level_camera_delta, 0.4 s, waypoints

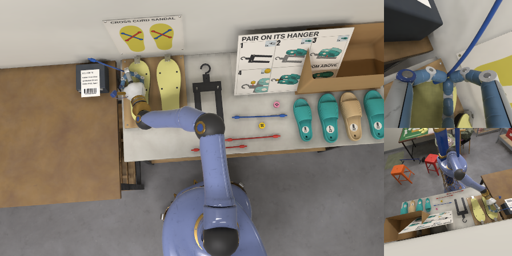R -274 1339 475, -36 32 88, 75 -47 47, 3, tips 0 -11 132, 8 7 134, -6 4 131. Base. Camera 2160, -1 98 18, 100 1 0

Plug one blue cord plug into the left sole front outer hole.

R499498501500500500530t500487501i515506499m485508501 B500500500
